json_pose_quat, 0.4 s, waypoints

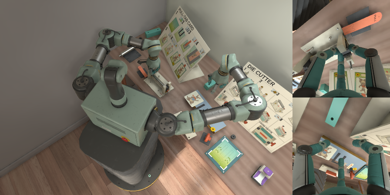R 497 -367 130, 0 0 -100, -51 -86 0, 66, tips 0 -41 146, 36 21 147, -35 20 147. L 466 46 81, -1 0 -100, 43 90 0, 14, tips 0 30 148, 7 -5 146, -6 -5 146. Base. Camera -246 -273 1110, 43 23 -87, 45 -89 -1
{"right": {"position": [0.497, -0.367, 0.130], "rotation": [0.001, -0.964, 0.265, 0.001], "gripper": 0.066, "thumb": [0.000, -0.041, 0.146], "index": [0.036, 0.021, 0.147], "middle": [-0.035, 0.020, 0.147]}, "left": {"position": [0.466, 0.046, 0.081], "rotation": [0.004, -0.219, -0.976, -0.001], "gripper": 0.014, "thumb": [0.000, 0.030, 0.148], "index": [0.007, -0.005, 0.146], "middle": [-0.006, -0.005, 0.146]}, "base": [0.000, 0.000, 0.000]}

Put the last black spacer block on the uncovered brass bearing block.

{"right": {"index": [0.036, 0.020, 0.147], "middle": [-0.035, 0.021, 0.147]}, "left": {"position": [0.466, 0.045, 0.070], "rotation": [0.003, -0.219, -0.976, -0.001], "gripper": 0.000, "thumb": [0.000, 0.025, 0.147], "index": [0.003, -0.002, 0.144], "middle": [-0.004, -0.002, 0.144]}}
